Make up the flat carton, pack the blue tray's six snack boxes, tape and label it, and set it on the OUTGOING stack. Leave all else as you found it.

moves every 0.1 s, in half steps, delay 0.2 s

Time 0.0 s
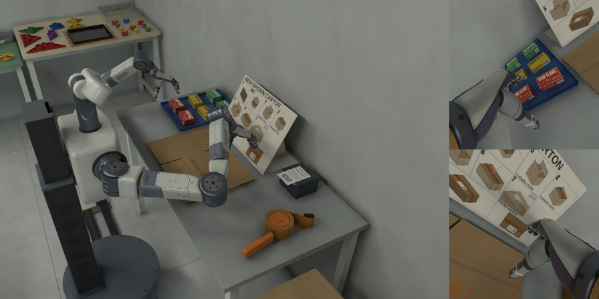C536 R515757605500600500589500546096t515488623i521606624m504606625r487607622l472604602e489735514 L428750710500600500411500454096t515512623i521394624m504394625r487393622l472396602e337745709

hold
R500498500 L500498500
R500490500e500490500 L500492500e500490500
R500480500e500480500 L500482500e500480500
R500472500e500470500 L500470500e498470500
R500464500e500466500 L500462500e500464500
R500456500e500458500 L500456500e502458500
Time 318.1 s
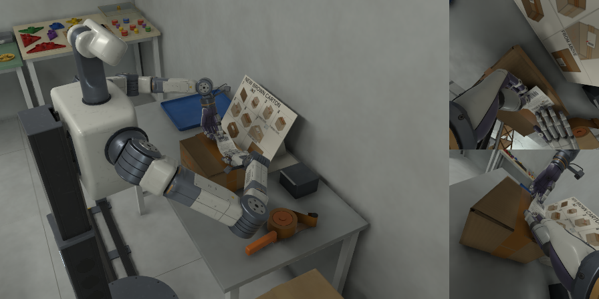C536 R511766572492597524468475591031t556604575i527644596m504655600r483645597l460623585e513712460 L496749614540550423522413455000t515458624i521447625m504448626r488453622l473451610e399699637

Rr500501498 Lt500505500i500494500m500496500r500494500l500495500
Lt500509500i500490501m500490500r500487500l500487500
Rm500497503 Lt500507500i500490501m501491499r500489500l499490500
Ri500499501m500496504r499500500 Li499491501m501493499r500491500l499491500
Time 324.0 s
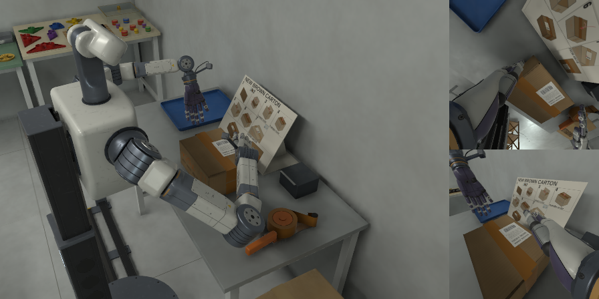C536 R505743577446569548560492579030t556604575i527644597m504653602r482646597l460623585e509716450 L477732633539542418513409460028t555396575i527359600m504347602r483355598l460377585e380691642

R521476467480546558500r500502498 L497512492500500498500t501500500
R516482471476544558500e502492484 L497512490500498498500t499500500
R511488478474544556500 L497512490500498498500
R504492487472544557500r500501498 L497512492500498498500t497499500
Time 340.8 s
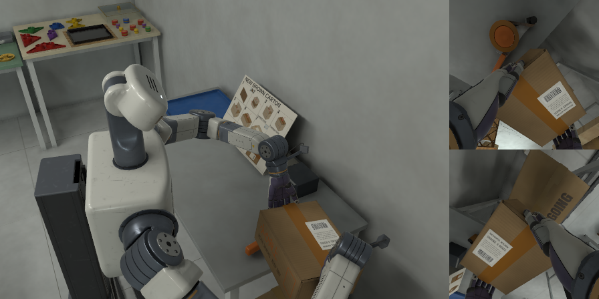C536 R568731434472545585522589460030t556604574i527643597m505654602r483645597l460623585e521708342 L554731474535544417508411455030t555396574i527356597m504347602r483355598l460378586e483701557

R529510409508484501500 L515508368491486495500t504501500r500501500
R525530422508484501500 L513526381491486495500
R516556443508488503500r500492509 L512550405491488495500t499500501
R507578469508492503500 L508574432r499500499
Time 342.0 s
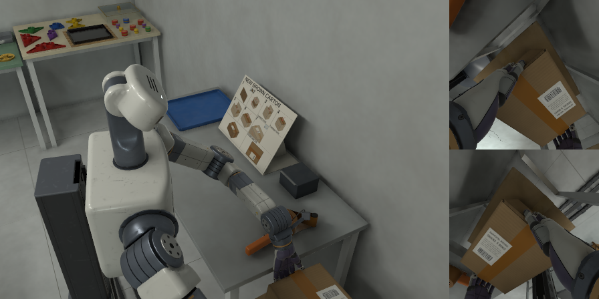C536 R578767402459544580528589465030t556604574i527644597m505654602r482645597l459623585e514713339 L558768441547544423514411457029t555396575i526357597m504347602r482355598l460378586e491721531

Rr501492507l501500501 Lt497499501i500506507r500496494
R493510519509498505500i500497503l501500500 Lt500501500r500498497
Rm500492508 Lt501500499i500506506m499508508r500499498
Lt501500499i500506506r500499499
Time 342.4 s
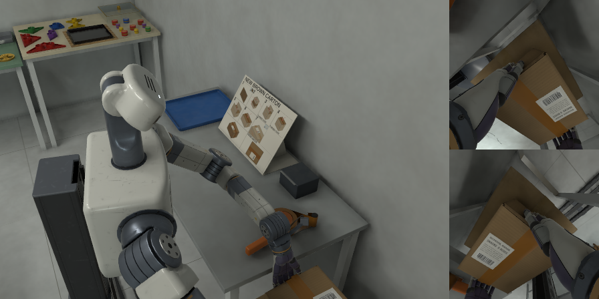C536 R578771402460546580529589464028t556604574i527643598m505652603r482644599l460623585e514714340 L557771440547545424514411457028t554396575i526357598m505348603r482354596l460378586e490722530

R492504517i500498502m500493507r501495506 L504500489t500499499i500505505
R502504500l499502497 L495502507m499507508
R515502480i500498501m500494506 L484498527t502501500m498507507
R518476471i500499500r501496504l500499500 L481474535t501500500
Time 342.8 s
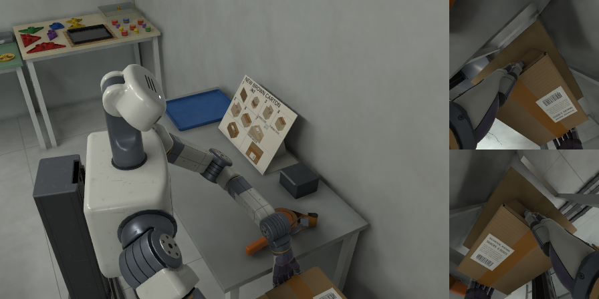C536 R579771402460546579529589464027t556604574i527642599m505651605r482642600l461621588e515714340 L557772441547544424514411457027t555396574i527359599m506349605r482353595l460378586e490722531

R516440473i500502497m500497503r500501499l500502497 L484442531i500498498m499501500
R509412480i500502498m499505495r499505494 L489414520i500495495m500494494
R504404487m499507493r499506494 L494404511t501500500i500495495m501493493
R505398491i500501500m500507493 L497398507t500500501m501494494
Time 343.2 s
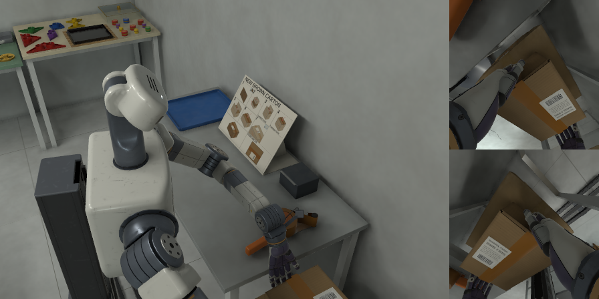C536 R582764397459542581527590467024t556604574i527641598m505646610r483639603l461620589e516710338 L554764446547541422513409460024t556396574i526361601m504354609r482353595l460378586e487719539

R505398493i500501499r500502498 L499398506
R505398493e514460484 L497398507t501501500i500500499
R503396493 L497398507t499500500
R503398493 L497400505
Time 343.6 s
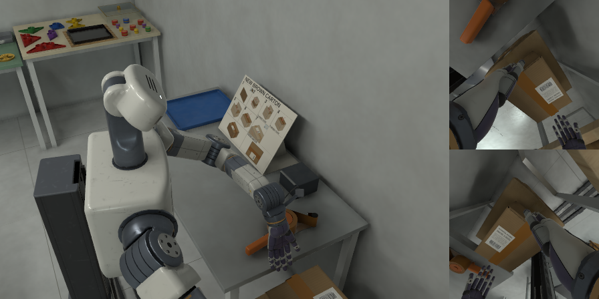C536 R582743395459541581527591468029t556604574i527643597m505653602r482645598l461621588e517703334 L553743448548541422513409460030t556396575i526357597m505347602r482353595l460378586e491711543

R503400493 L497402505t499499500
R503438495 L497436505
R502474498 L500474502
hold
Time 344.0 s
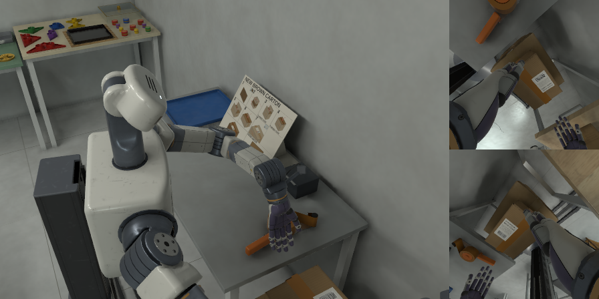C536 R583723394459541581527591468029t556604574i527643597m505654602r482645597l461621588e520697333 L552723449548541422512409460029t556396574i526357597m505347602r482353595l460378586e496703544

Lt501500500
L500500500
hold
Lt499500500
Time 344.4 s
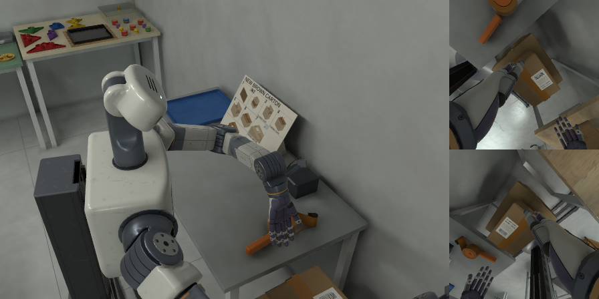C536 R583721394458541581527591468029t556604574i527643597m505654602r482645597l461621588e520697333 L552722449547541422512409460030t557397574i526357597m505347602r482353595l460378586e496703544

L500498498
Lt498499500
hold
hold
Lt499500500
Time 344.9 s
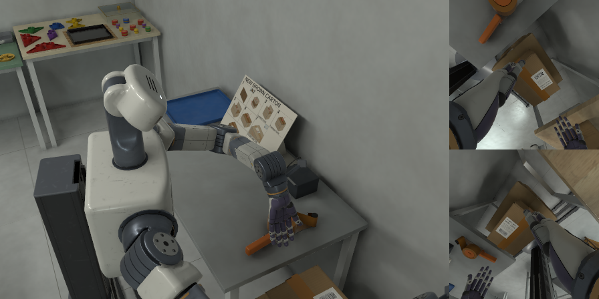C536 R583721394458541581527591468029t556604574i527643597m505654602r482645597l461621588e520697333 L552721449547541422512409460029t556396574i526357597m505347602r482353595l460378586e496703544

hold
hold
Lt501500500
hold
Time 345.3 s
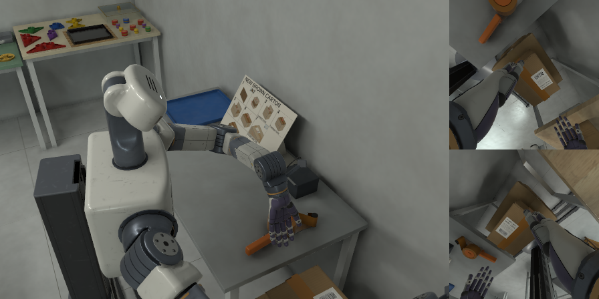C536 R583721394458541581527591468029t556604574i527643597m505654602r482645597l461621588e520697333 L552721449547541422512409460029t555396574i526357597m505347602r482353595l460378586e496703544

hold
hold
Lt501500500
hold
hold
Lt499500500
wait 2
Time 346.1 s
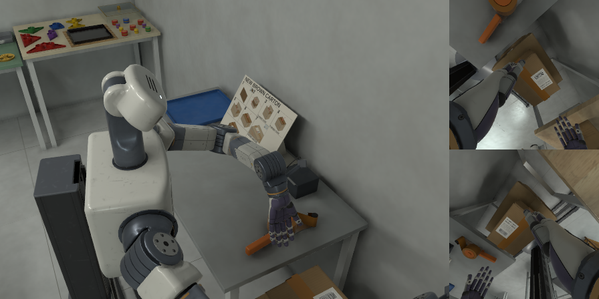C536 R583721394458541581527591468029t556604574i527643597m505654602r482645597l461621588e520697333 L552721449547541422512409460030t558397574i526357597m505347602r482353595l460378586e496703544

hold
Lt498499500
Lt500500501
Lt501500500
Lt501500500
hold
Lt499500500
Lt501500500
Lt499500500
hold
Lt499500500
done
